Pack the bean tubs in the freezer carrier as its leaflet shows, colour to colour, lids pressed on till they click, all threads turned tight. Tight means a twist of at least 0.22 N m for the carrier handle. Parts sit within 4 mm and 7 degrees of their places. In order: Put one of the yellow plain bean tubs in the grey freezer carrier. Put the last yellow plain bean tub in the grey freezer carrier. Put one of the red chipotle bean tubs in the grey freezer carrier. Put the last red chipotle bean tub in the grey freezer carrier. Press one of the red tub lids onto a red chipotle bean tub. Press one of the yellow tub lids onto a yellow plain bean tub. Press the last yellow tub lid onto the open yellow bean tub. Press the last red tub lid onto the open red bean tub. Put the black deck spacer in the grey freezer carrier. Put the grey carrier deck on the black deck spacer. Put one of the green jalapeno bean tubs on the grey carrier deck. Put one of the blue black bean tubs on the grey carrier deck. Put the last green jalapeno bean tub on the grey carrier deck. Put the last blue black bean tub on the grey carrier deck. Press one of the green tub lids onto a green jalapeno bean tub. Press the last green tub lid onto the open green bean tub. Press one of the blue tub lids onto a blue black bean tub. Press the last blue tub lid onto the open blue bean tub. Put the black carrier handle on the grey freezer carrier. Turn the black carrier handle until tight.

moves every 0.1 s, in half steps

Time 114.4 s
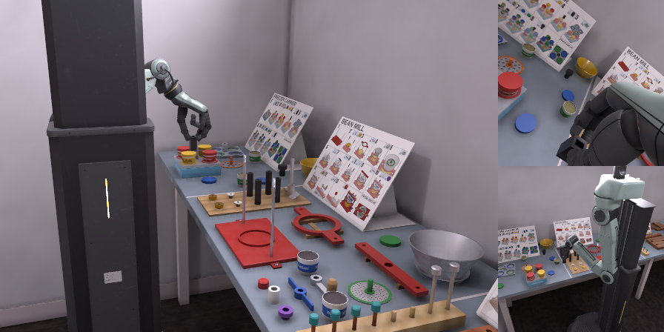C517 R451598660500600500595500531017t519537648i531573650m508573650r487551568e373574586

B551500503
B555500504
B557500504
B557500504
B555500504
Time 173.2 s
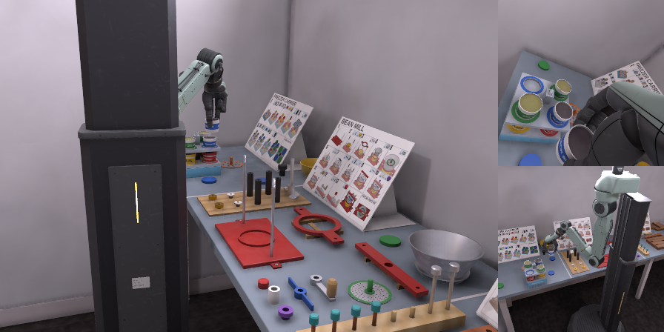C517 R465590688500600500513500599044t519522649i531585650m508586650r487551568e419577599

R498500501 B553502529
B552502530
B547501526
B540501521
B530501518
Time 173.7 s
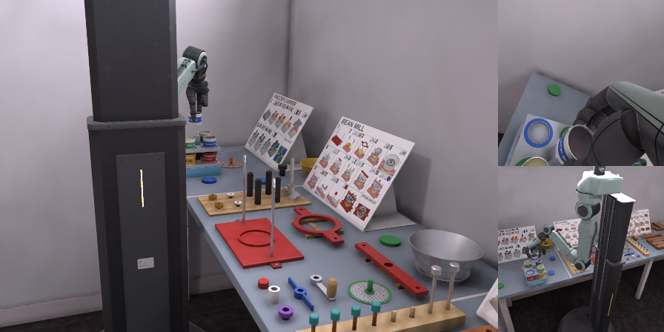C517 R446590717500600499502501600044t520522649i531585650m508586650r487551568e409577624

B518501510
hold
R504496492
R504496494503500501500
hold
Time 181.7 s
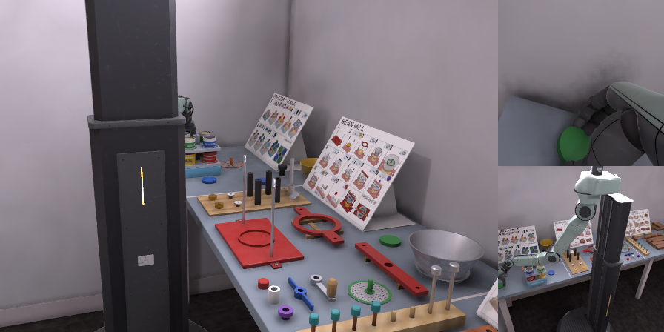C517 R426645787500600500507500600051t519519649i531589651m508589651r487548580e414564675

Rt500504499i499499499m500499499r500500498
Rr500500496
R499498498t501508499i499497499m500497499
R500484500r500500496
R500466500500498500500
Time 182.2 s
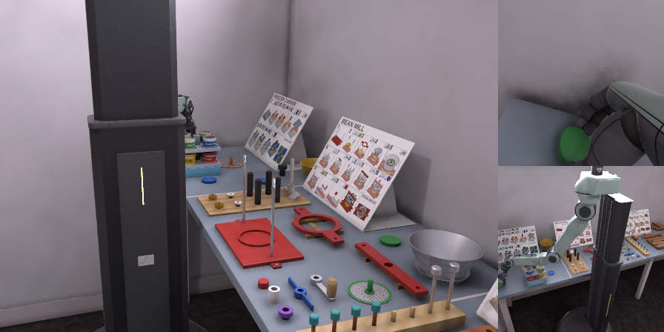C517 R426643787500600500507500600051t520519649i531590650m508590650r487548574e414564674

R502446495t500506500r500501497
R506432487500496500500
R516422473501494502500
R524420455500494500500r500501499
R533428437498494501500
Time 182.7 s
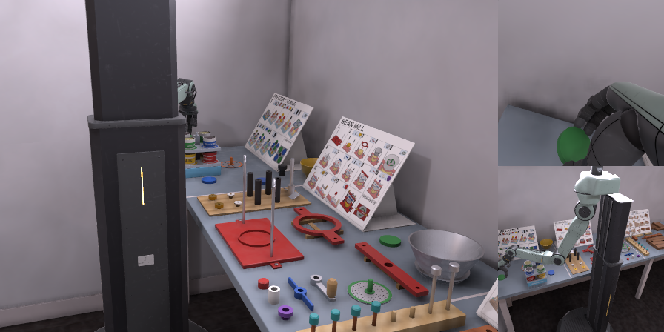C517 R430623779500600501502499600052t520519649i531590650m508590650r486550572e414568666

R539440426498492501500
R545450418498492501500
R546454415498492501500
R546456415498492501500
R548458415496494501500
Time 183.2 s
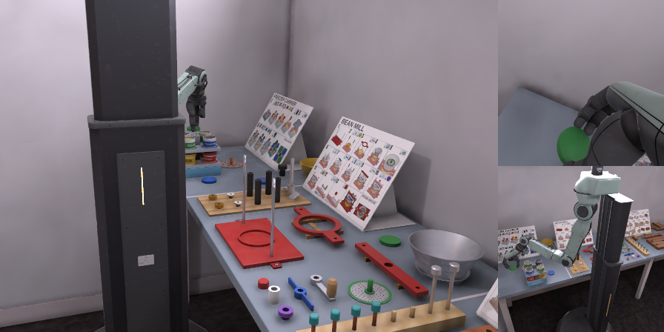C517 R442609756500600502495498600052t520519649i531590650m508590650r486550572e415573650

R548458415496494499500
R544458416497492499500
R540462424498494501500
R536468434496496501500
R527482452496496501500
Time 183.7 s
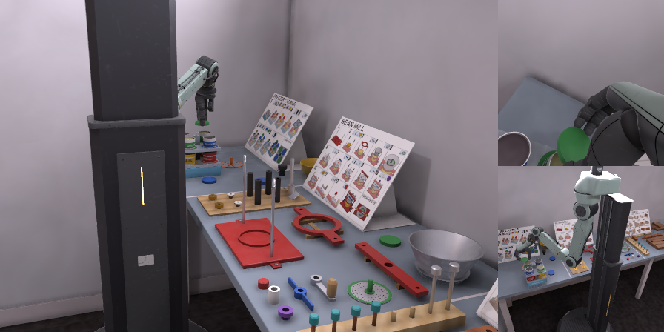C517 R453599736500600501490499599052t520519649i531590650m508590650r486550572e416575641

R518494468
R509500484
hold
hold
hold
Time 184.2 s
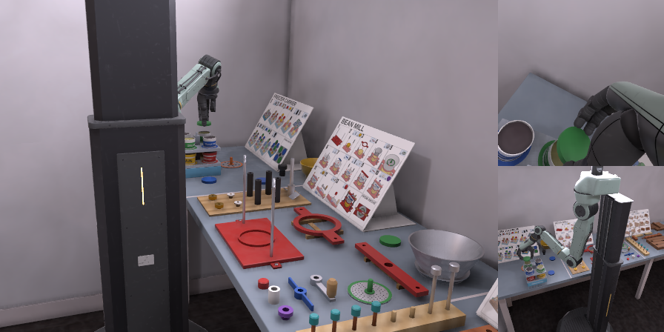C517 R455599733499600500489500599052t520519649i531590650m508590650r486550572e416575640

R502514499
R502530499
R500534500
R500530500499500498500
R499520498
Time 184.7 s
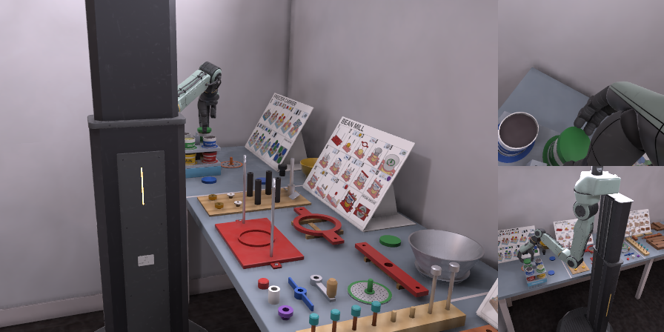C517 R455606733500600500489500599052t520519649i531590650m508590650r486550572e415576638

R499512498
R500508500
R500506500
R500506500
R500508500
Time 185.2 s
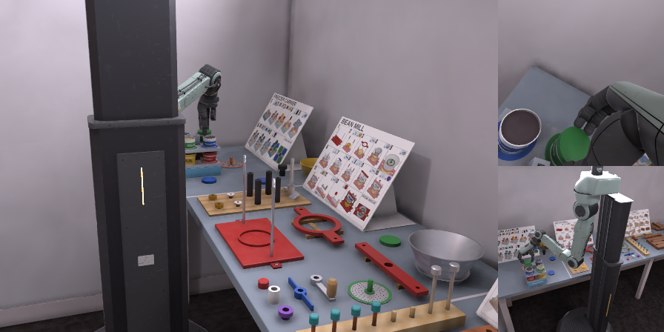C517 R455608733500600500489500599052t520519649i531590650m508590650r486550572e414576637

R500506500
hold
hold
R500502500t500516497i500492499m500492498
R500504500t501529494i499486498m499486496
R498508501t503542488i498479496m499480493r500500499
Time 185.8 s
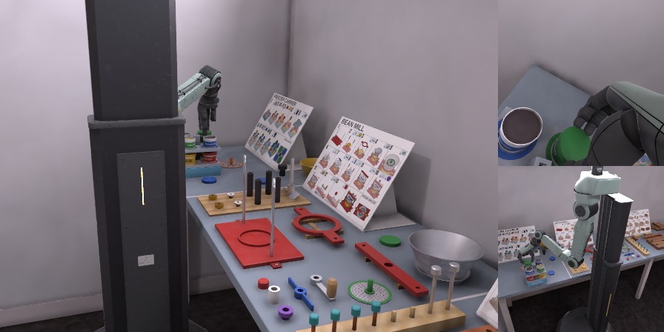C517 R455609733500600500489500599049t519521649i531589650m508589650r486550572e414576637

R498510501m499480493r500501497
R500514500i498479495m500479493
R500520500t505541488r500501498
R500522500r500501499
R500526500
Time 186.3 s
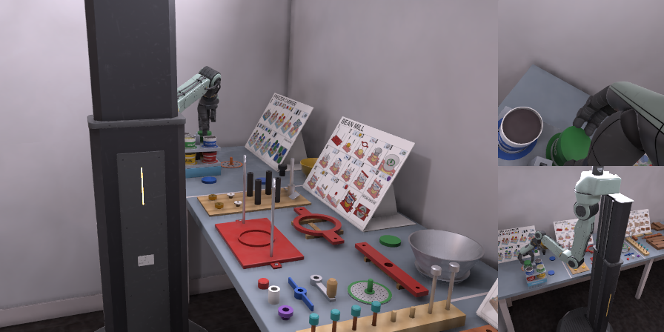C517 R455610733500600500489500599048t519521649i532588650m508588649r486552568e414576637

hold
hold
R498514501t503532493i497484497m500485496r500500499
R497504499t501511499i499495499m500495499r500500499
R500498500t500499500i500501500m499500500r500500501
R500496500m500501500r500500501
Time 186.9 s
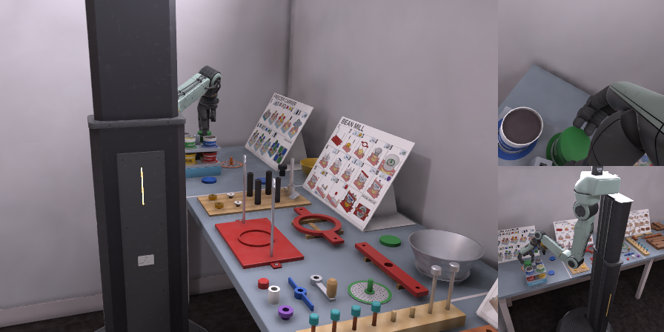C517 R455609733500600499489501599051t519519649i532589650m508589650r486552568e414576637

Ri500501500
Rt500500499i500501500m500501500
R500498500t500498500i500503500m500503500
R500496500t500494500i500507500m500507500r500499503
R500488500t501493500i499509500m501510500r500497507
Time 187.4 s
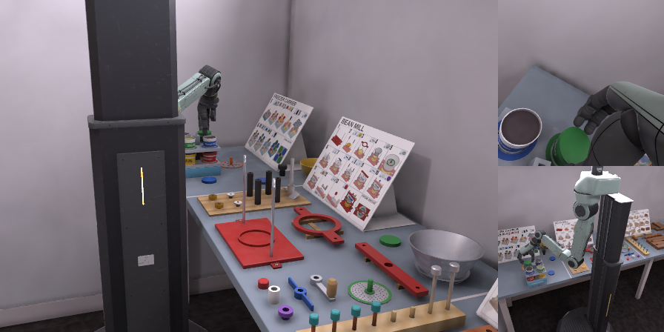C517 R455609733500600500489500599058t518516648i532593650m508594650r486552569e414576637

R498476501t501492500i499510500m501511500r500497508
R493464509i499507500m500507500r500499506
R485458518m500503500r500499504
R478464527
R476476532r500500502
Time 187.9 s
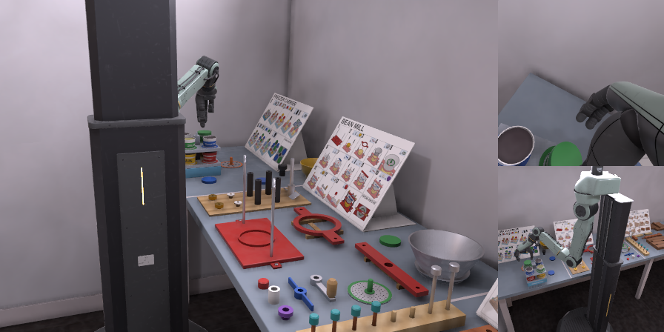C517 R452600736500600500489500599077t519508648i531604650m508604650r487548579e416575641

R483488523t500501500r500500501
hold
hold
hold
B497500500
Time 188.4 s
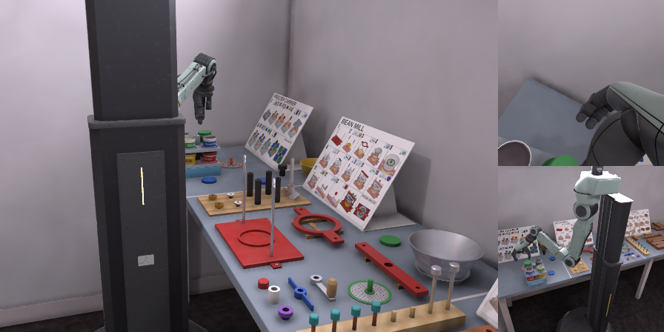C517 R450598739500600500489500599076t519509648i531604650m508604650r487548580e416575643

R500500500 B489500500
B477500500
B466500500
B457500500
B450500500
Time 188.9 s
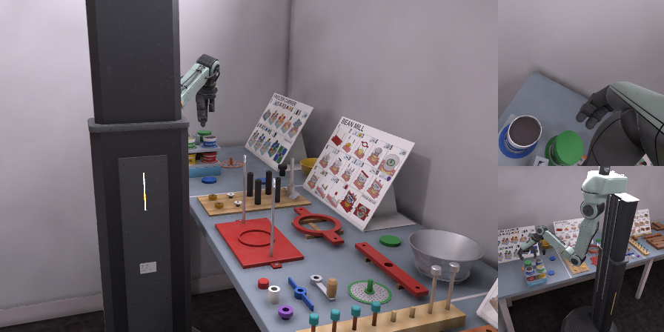C517 R455598726500600499489501599076t519509648i531604650m508604650r487548580e421575630

B446500500
B445500500
B447500500
B452500500
B459500500
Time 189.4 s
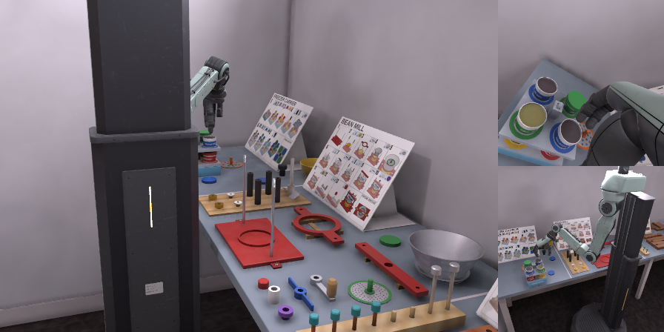C517 R465598698500600500490500599076t519509648i531604650m508604650r487548580e430575602

B468500500
R498502505500500500500 B479500500
B490500500
B498500497
B501500493
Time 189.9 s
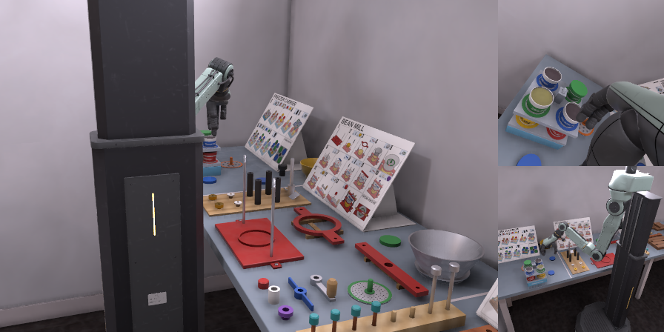C517 R468598689500600500490500599076t519509648i531604650m508604650r487548580e434575592

B501500488
B500500484
B500500479
R501500497 B500500475
R502500499 B500500470
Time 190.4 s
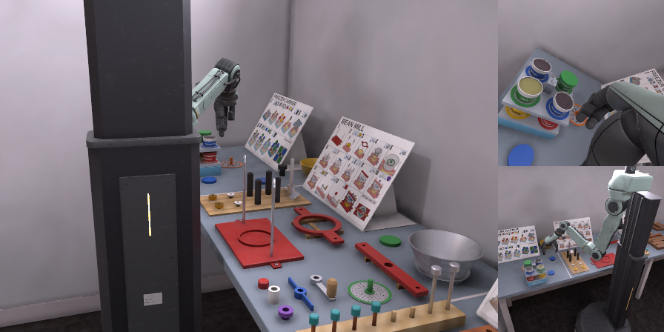C517 R477598686500600500496500600076t519509648i531604650m508604650r487548580e436575592

B499500466
B499500462
B500500458
B500500454
B499500450
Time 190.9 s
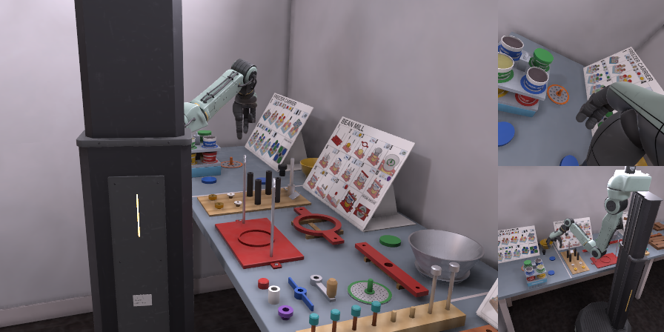C517 R496598677500600500512500599076t519509648i531604650m508604650r487548580e442575591

B499500447
B500500445
B500500442
B499500439
R500500500 B499500437
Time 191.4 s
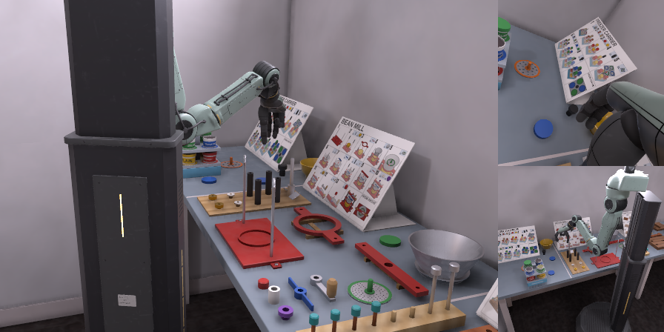C517 R521598659500600500533500594076t519509648i531604650m508604650r487548580e449575587

B499500435
B499500433
B500500431
B500500431
R500500500 B499500430
